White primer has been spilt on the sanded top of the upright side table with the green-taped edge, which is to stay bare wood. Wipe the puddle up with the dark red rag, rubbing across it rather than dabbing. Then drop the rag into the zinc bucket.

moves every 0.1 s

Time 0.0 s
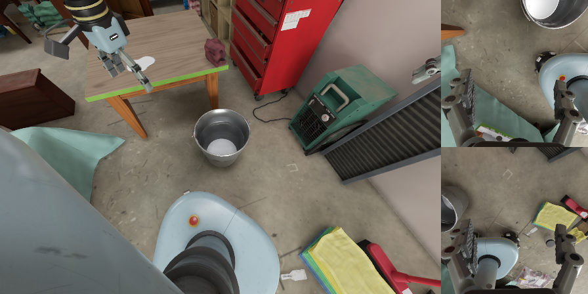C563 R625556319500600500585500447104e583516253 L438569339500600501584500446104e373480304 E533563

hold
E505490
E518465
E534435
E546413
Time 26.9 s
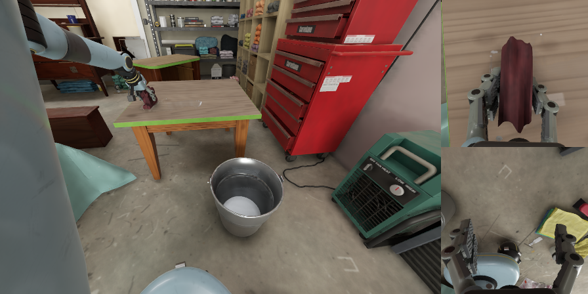C539 R636569276498600497570500429104e583536224 L404571441501582557600500497035e405499333 E546539

R500500500 L521502528
L528503523
L533503517
L538503510
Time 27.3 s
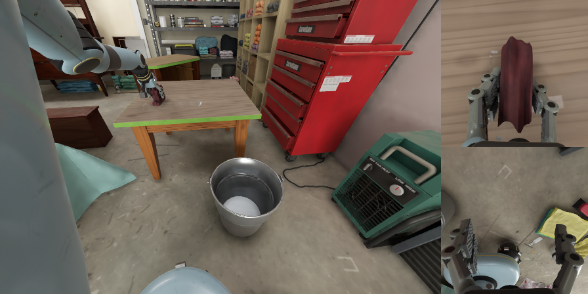C539 R636569276498600497570500429104e583536224 L413571451501582558600500498035e422507341 E546539

L542503505
L544503500
L545503497
L545503495
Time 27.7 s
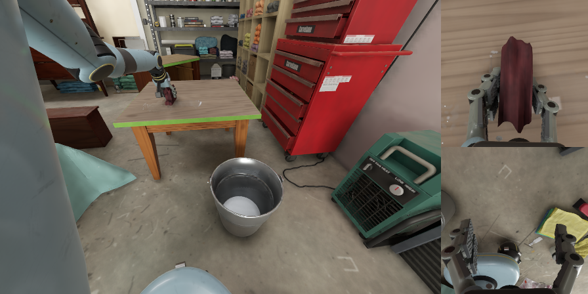C539 R636569276498600497570500429104e583536225 L430572452500581558600501498035e426511340 E546539

L545503496
L545503496
R501500500 L546502496
L546502495
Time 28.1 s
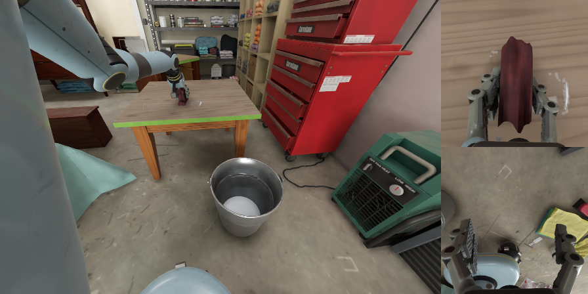C539 R636569276498600497570500429104e583536225 L447572451501582558600501498035e432516340 E546539

L546503496
L545502496
L546503496
L543503493
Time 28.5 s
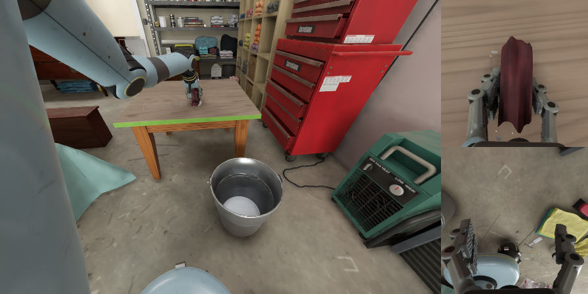C539 R636569276498600497570500429104e583536225 L465572450501582558600500498035e442520340 E546539

L538503488
L527503480
L515503473
L505503469
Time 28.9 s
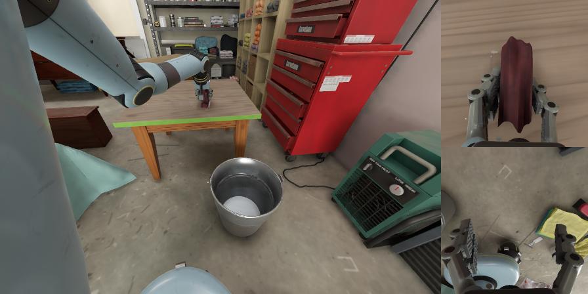C539 R636569276498600497570500429104e583536225 L477572443501582558600500498035e444525337 E546539

L499503467
L498503471
L497503478499500501500
L498503487
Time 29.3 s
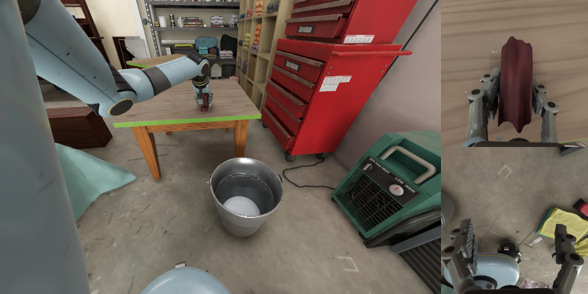C539 R636569276498600497570500429104e583536225 L477572432502582558600500497035e434528332 E546539

hold
hold
L499503499
hold
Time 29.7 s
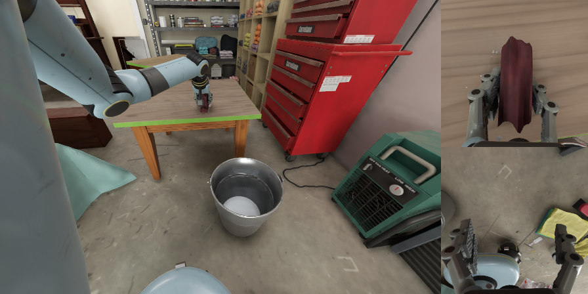C539 R636569276498600497570500429104e583536225 L477572431502582558600500497035e433528331 E546539

hold
hold
hold
hold
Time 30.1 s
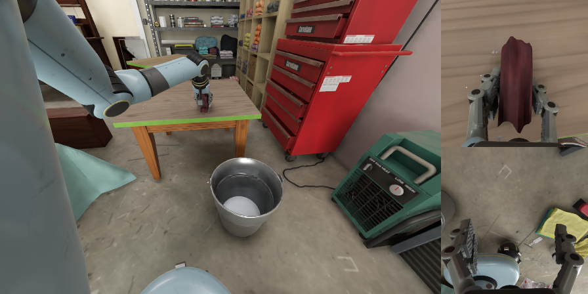C539 R636569276498600497570500429104e583536225 L477572431502582558600500497035e433528331 E546539

L495503499
L490503500498500500500
L479503501
L468503502
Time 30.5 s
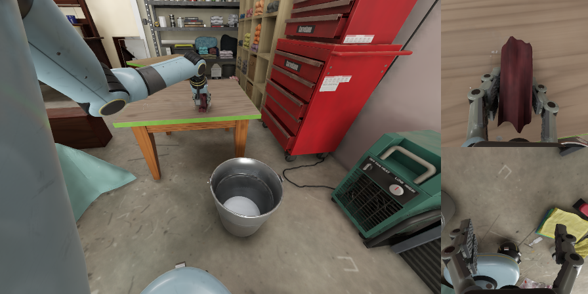C539 R636569276498600497570500429104e583536225 L474572431502582558600500496035e430526331 E546539

R499499500 L457504502
L451504502
L449504502
L448504503
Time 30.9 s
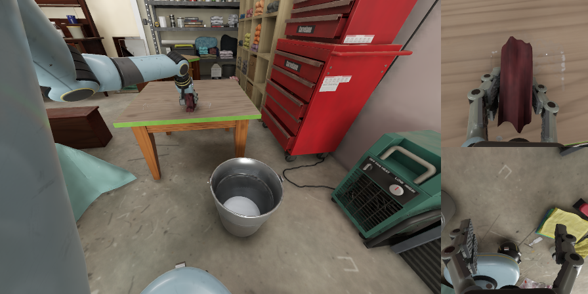C539 R633568276497600497570500428104e579535225 L456571433503581558600500496036e414516332 E546539

L448504503
L448505502
L448505502
L447505502497499501500
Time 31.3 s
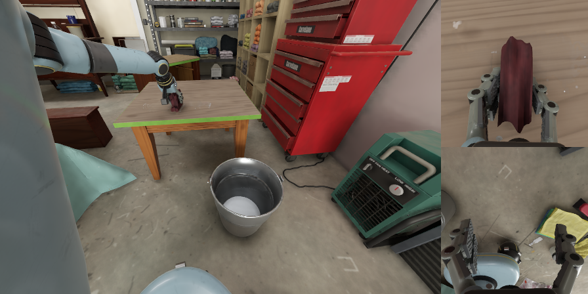C539 R633568276497600497570500428104e579535225 L437570435503581558600500495036e403503332 E546539

L447505502
L447505501
L447505500
L448505500
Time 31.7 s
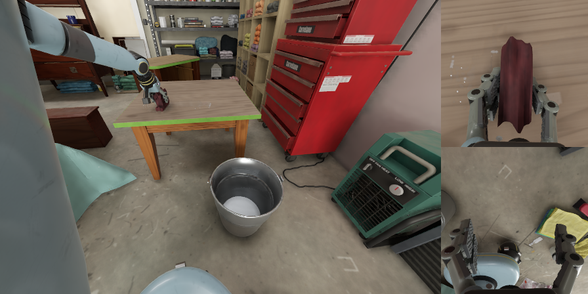C539 R633568276497600497570500428104e579535225 L418570436503581558600500495036e398491333 E546539

L450504500
L453504501
L459504501
L466503502498499500500
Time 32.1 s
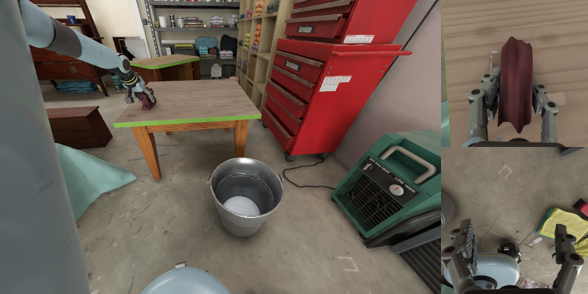C539 R633568276497600497570500428104e579535225 L400570438502582558600500495036e397489333 E546539

L473503502
L480503501
L487503500
hold
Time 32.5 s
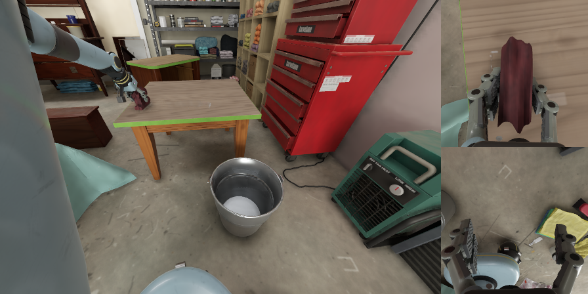C539 R636569276498600497570500429104e583536224 L394571438502582558600501496036e401494332 E546539

hold
hold
hold
hold
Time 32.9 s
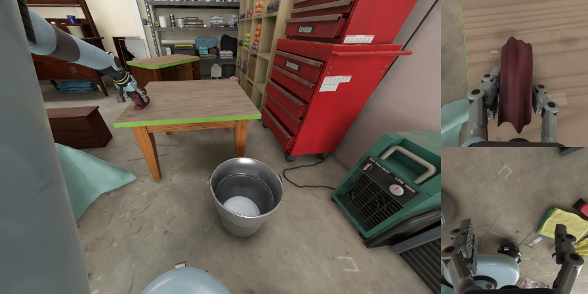C539 R633568276498600497570500428104e579535225 L392570439502582558600501496035e399493333 E546539

hold
hold
hold
L499503498
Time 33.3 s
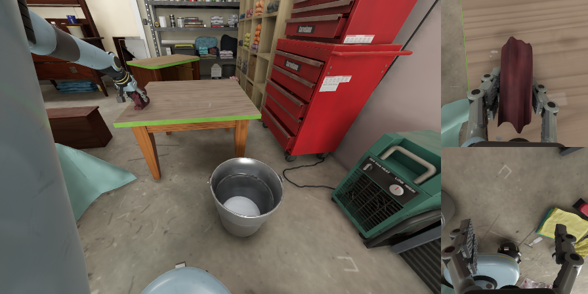C539 R633568276498600497570500428104e579535225 L392570439502582558600501496035e399493333 E546539

L503503499498499500500
L509503500
L519502501
L528502501498500499500
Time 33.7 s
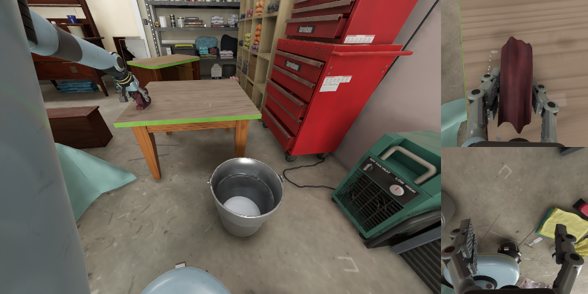C539 R636569276498600497570500429104e583536225 L397571438501582558600501498035e402494332 E546539

R500500500 L536502502
L543502503
L549502504
L551502503
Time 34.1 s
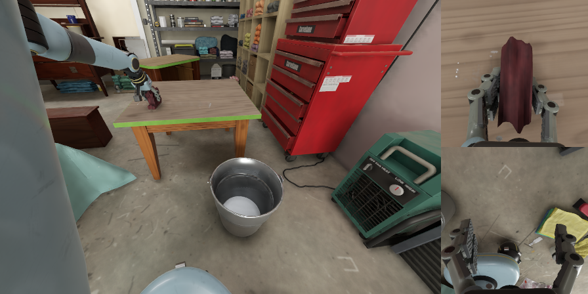C539 R636569276498600497570500429104e583536225 L412571440501582557600500498035e404498332 E546539

L552502502499501500500
L552502500
L552502499
L552502498
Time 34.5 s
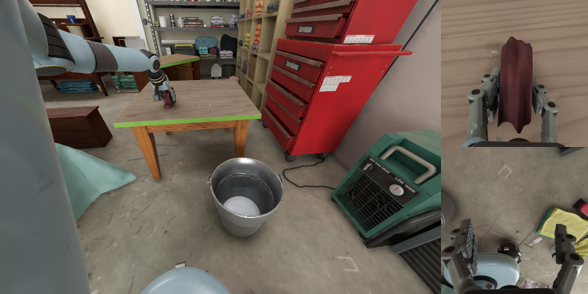C539 R636569276498600497570500429104e583536225 L432571440501582557600501498035e411507333 E546539

L552502498
L552502498
L551502498
L549502497
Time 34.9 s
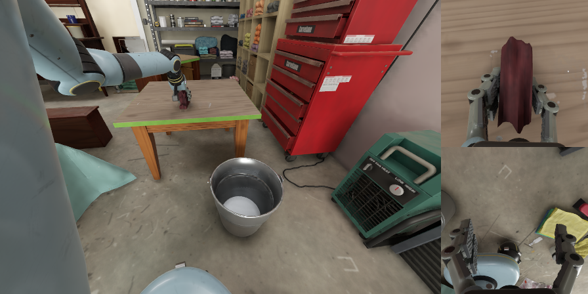C539 R636569276498600497570500429104e583536225 L452572440501582557600500498035e422517334 E546539

L546502497499500498500
L543502497499500496500
L539502498499500495500
R500500499 L534502498499500495500
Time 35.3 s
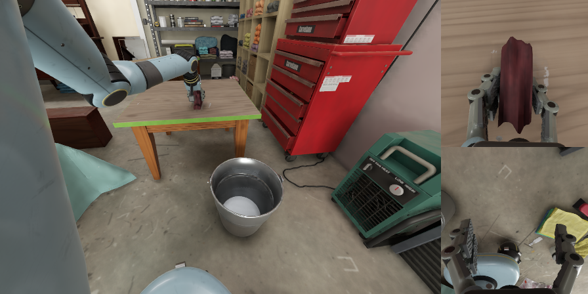C539 R636569276498600497570500429104e583536225 L469572439504582557600497498036e433523335 E546539

L530502499
L527503499
L525503499
R500499500 L523503498
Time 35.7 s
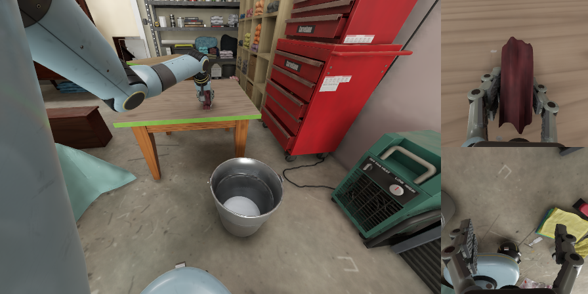C539 R636569276498600497570500429104e583536224 L481572439506582556600494498036e442526335 E546539

L522503499499500501500
L523503499500500502500
L523503499500500503500
L523503498500500503500
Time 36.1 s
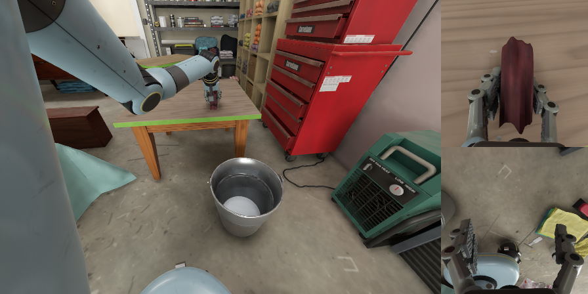C539 R636569276498600497570500429104e583536224 L490572439504583556600497498035e451528336 E546539

L524502499500500503500
L525502498
L525503499
R500500500 L525503499
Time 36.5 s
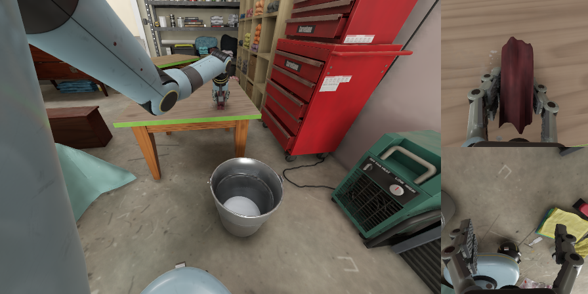C539 R636569276498600497570500429104e583536224 L499572438501583556600500498036e461528336 E546539

L523503499
L521503498
L517503498
L512503499
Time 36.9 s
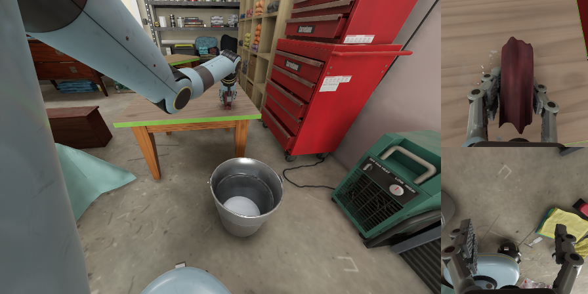C539 R636569276498600497570500429104e583536224 L507572438502583556600500497036e468527336 E546539

L507503499
hold
hold
hold
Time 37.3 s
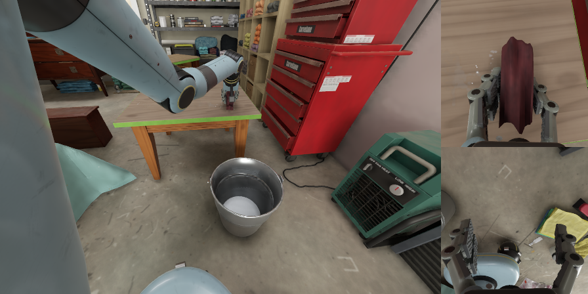C539 R636569276498600497570500429104e583536224 L509572438502583556600500498036e470527336 E546539

L496503500
L491503501501500500500
L481503502
L470503503
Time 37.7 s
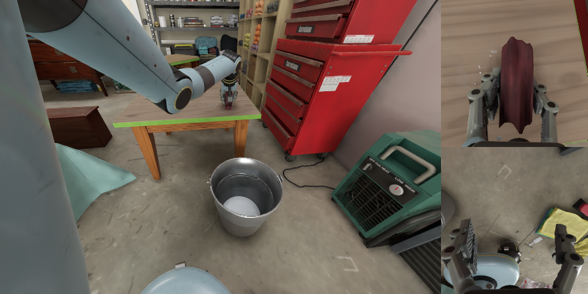C539 R636569276498600497570500429104e583536224 L507572438502583556600499497035e467527336 E546539

L462503503
L458503503
L457503504
L457503504
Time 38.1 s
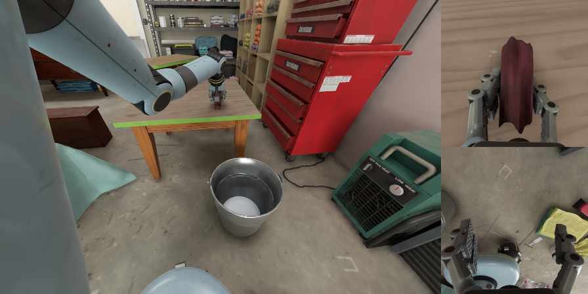C539 R636569276498600497570500429104e583536225 L492572439502582557600499497035e454528336 E546539

L457503504500500501500
L457503504
L458503504
L459503504
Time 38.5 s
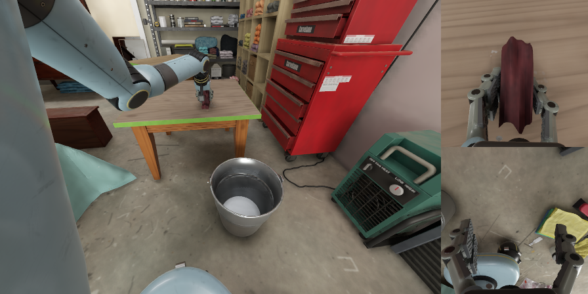C539 R636569276497600497570500429104e583536224 L476572441503582557600499497035e441525336 E546539

L464503504
L473503503
L484503501
L492503500
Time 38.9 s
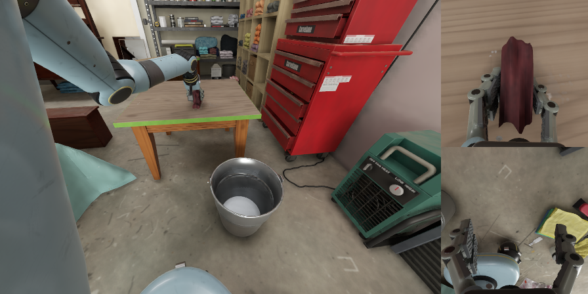C539 R636569276498600497570500429104e583536224 L466572442503582557600499497035e434522336 E546539

hold
hold
L498497497500500502500
L500490492
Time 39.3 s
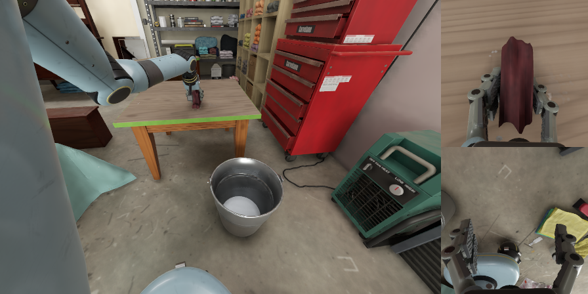C539 R636569276498600497570500429104e583536224 L465572442502582557600499497036e433522336 E546539

L505483482499500501500
L510481471497500500500
L515488459495500500500
R500500500 L519494451494500500500
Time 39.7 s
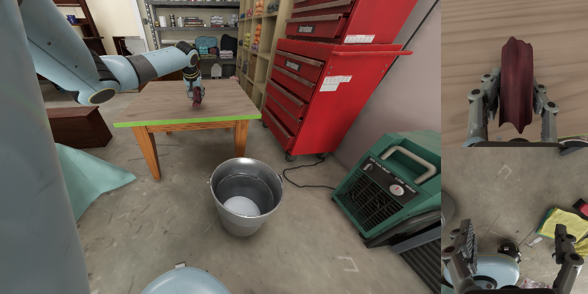C539 R636569276498600497570500429104e583536224 L469566431501584555600500497035e425521333 E546539

L521498447493500500500
L521499446493500500500
L521500446493500501500
L521501446493500501500
